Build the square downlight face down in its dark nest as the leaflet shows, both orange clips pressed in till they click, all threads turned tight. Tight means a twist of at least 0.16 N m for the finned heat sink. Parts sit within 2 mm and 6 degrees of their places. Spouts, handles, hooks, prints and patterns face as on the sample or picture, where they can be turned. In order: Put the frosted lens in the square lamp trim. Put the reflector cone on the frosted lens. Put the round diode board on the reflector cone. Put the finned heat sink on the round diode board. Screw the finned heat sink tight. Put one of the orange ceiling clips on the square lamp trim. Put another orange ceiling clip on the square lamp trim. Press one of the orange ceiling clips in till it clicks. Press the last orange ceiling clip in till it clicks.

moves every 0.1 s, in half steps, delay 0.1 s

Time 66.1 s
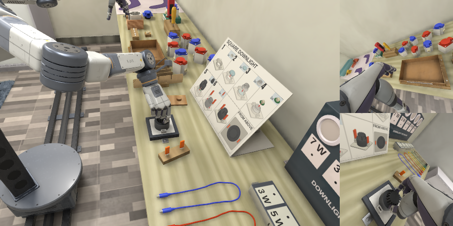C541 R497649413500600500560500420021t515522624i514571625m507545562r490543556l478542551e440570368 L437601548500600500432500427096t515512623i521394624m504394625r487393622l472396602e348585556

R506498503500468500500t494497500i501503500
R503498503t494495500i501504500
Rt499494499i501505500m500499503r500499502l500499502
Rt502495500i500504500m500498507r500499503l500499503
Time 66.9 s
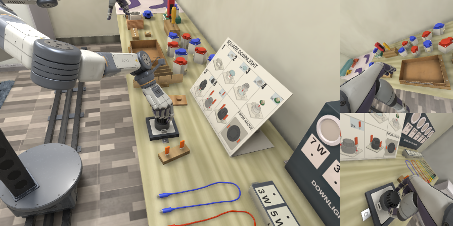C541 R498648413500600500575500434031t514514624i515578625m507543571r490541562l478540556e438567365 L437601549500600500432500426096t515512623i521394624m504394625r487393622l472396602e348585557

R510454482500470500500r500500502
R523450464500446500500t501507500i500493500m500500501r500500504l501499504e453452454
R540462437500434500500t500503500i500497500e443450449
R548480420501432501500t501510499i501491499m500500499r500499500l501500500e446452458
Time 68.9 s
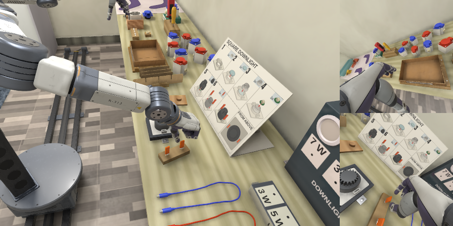C541 R516644384501600500589500545015t515526624i515567625m506544574r490540566l479539559e425559354 L437601549500600500432500426096t515512623i521394624m504394625r487393622l472396602e348585557

R501532501
R501520501
hold
hold
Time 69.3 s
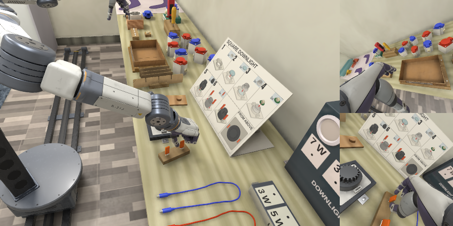C541 R517651384500600500589500545015t515526624i515567625m506544574r490540566l479539559e427561355 L437601549500600500432500426096t515512623i521394624m504394625r487393622l472396602e348585557

Rt500504500i500495500
hold
Ri500495500
Rt500503500i500495500
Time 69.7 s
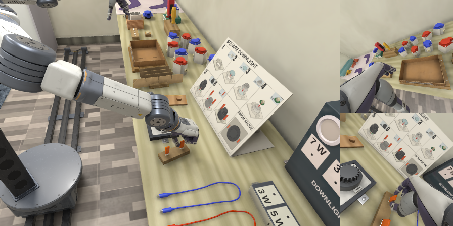C541 R517651384500600500589500545009t515529624i515563625m506544574r490540566l479539559e427561355 L437601549500600500432500426096t515512623i521394624m504394625r487393622l472396602e348585557

Rt500503500i500495500
Ri501495500
Rt500499500i500498500
Rt501503499i501496498m500500498r500500499l500500499
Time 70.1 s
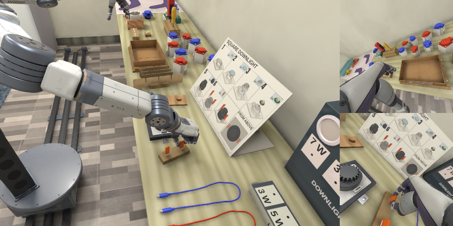C541 R517651384500600500589500545006t515531624i516559626m506544574r490540566l479539559e427561355 L437601549500600500432500426096t515512623i521394624m504394625r487393622l472396602e348585557

Rm500500497r500500497l500500498
Rt500506499i500496499m500500497l500500497
Rt500505499m500500497r500500497
Rm500500497r500501498l501501498
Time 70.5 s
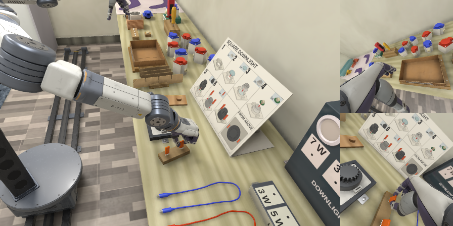C541 R517651384500600500589500545005t515531624i516559625m507544572r490540563l478539557e427561355 L437601549500600500432500427096t515512623i521394624m504394625r487393622l472396602e348585557

Rr500501498
hold
R500492500
R500476500
R497458503500502500500
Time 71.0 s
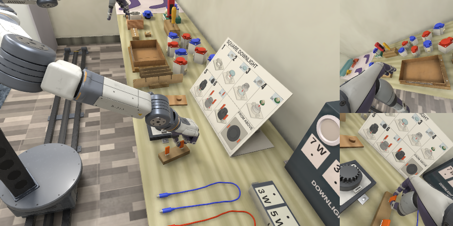C541 R517650384500600500589500545005t515531624i516559626m507544569r490541561l479540555e427561355 L437601549500600500432500426096t515512623i521394624m504394625r487393622l472396602e348585557

R493446510500506500500
R487434524500508500500
R481424535500508500500
R473420550500508500500
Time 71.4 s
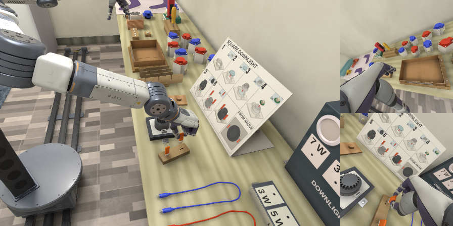C541 R515640386501600500591500542005t515531624i516559626m507544569r490541561l479540555e424556353 L437601549500600500432500426096t515512623i521394624m504394625r487393622l472396602e348585557

R466424563500508500500
R462436576501508501500
R457448583501508501500
R456472587501508501500e499492501
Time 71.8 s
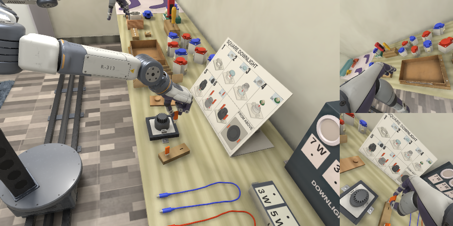C541 R509625398501600500593499537005t515531624i516559626m507544569r490541561l479540555e419548351 L437601549500600500432500426096t515512623i521394624m504394625r487393622l472396602e348585556

R453498589500508500500e510508504
R457530583501508501500
R463560571501510501500
R473582550501510501500
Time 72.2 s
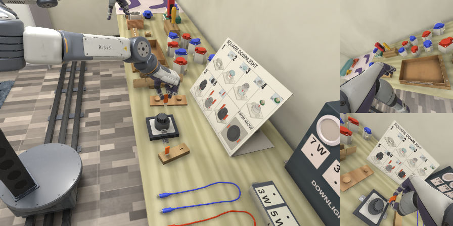C541 R500623415501600500595499532005t515531624i516559626m507544569r490541561l479540555e420549352 L437601549500600500432500426096t515512623i521394624m504394625r487393622l472396602e348585557

R484586532500508500500
R493576515500508500500
R497558506500508500500
R499536501500506500500
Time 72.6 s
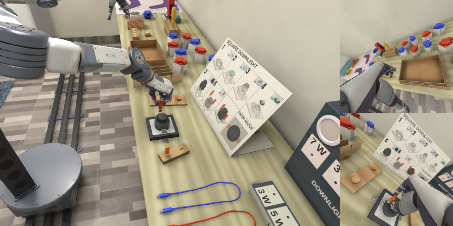C541 R496641422500600500597500525005t515531624i516559626m507544569r490541561l479540555e428556357 L437601549500600500432500426096t515512623i521394624m504394625r487393622l472396602e348585557

R499516499500504500500
R500504500
hold
hold
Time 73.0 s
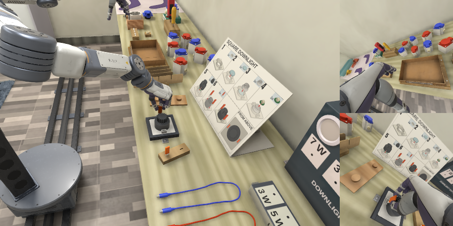C541 R496644422500600500597500523005t515531624i516559626m507544569r490541561l479540555e429557357 L437601549500600500432500427096t515512623i521394624m504394625r487393622l472396602e348585557

hold
R501504499
R503508500500502500500
R501510499
R500510500
R500512500
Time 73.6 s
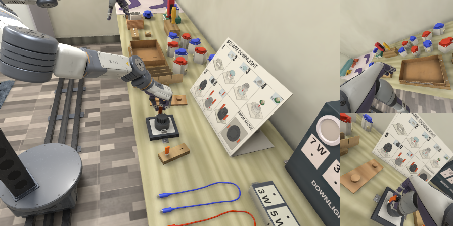C541 R496645423500600500598500522005t515531624i516559626m507544569r490541561l479540555e430557358 L437601549500600500432500426096t515512623i521394624m504394625r487393622l472396602e348585557

R500512500
hold
hold
R500500500
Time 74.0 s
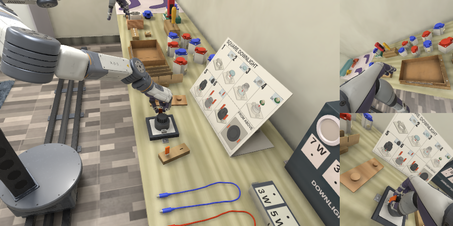C541 R496647422500600500598500522005t515531624i516559626m507544569r490541561l479540555e430558358 L437601549500600500432500426096t515512623i521394624m504394625r487393622l472396602e348585557

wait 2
Rt500502500i500497499
Rt499500500i500499500
Rt500498500i500502500
Rt500496500i499505500
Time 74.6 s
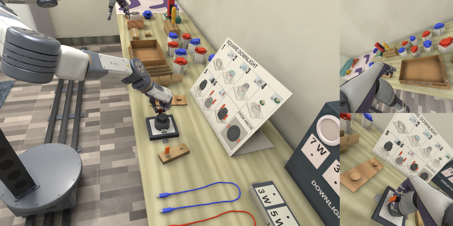C541 R496647422500600500598500522006t515530624i516559626m507544569r490541561l479540555e430558358 L437601549500600500432500426096t515512623i521394624m504394625r487393622l472396602e348585557

hold
Rt500498500i499506500m500500501r500500501l500500501
Rt500501500i500503500m500500502r500500502l500500502
hold
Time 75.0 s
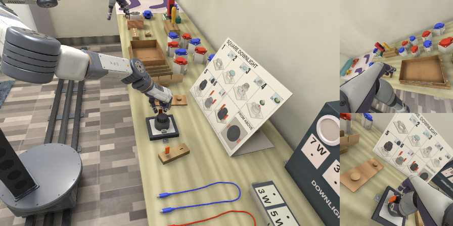C541 R496647422500600500598500522012t515527624i515565626m507544570r490541562l479540556e430558358 L437601549500600500432500426096t515512623i521394624m504394625r487393622l472396602e348585557

R500492500t500499500i500503500m500500502r500500502l500500502
R500476500t500498500m500500502r500500502
R502458490500496500500m500500502r500500502
R505446470500492500500m500500502l500499501
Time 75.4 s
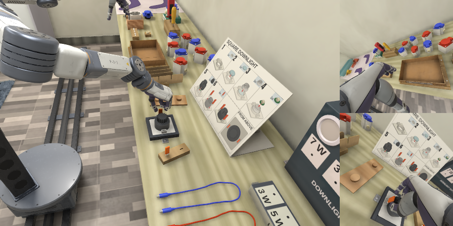C541 R496645422500600500598500522014t515527624i515568626m507544572r490541564l479540558e430557358 L437601549500600500432500426096t515512623i521394624m504394625r487393622l472396602e348585557

R510448444500488500500r500499501
R513460418500486500500
R515478403500484500500l501500501e455454479
R515492394500484500500e465462487
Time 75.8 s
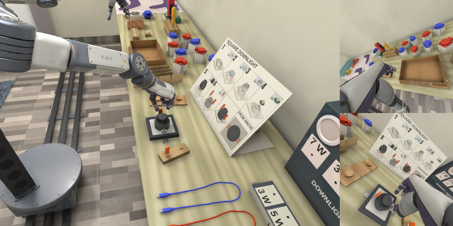C541 R499635408500600500595500531015t515526624i515568626m507544574r490540566l479539559e421547353 L437601549500600500432500427096t515512623i521394624m504394625r487393622l472396602e348585557

R518502394500484500500e473476490
R518512391500486500500e478498485
R518522400500486500500e479530478
R515530414500486500500e479550476
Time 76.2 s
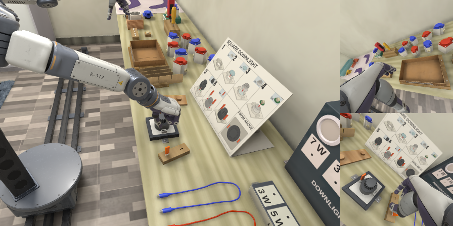C541 R502636389500600500592500540015t515526624i515568626m507544574r490540566l479539560e417544351 L437601549500600500432500426096t515512623i521394624m504394625r487393622l472396602e348585557

R510534435500484500500
R505536456500484500500
R503526477499486499500
R500514492
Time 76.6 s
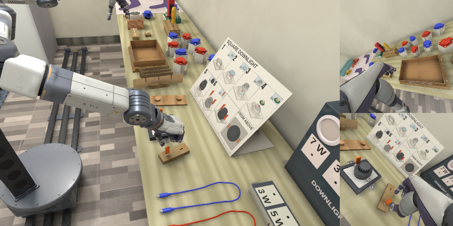C541 R504643377500600500587500550015t515526624i515568626m507544574r490540566l479539560e414556347 L437601548500600500432500427096t515512623i521394624m504394625r487393622l472396602e348585557

hold
R500500500
hold
R500502500
R500516500500498500500
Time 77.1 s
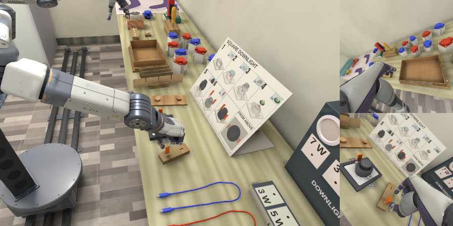C541 R504644376501600500586499550015t515526624i515568626m507544574r490540566l479539560e414557347 L437601549500600500432500426096t515512623i521394624m504394625r487393622l472396602e348585557

R500528500500496500500
R501534501500496500500
R501532501
R500520500
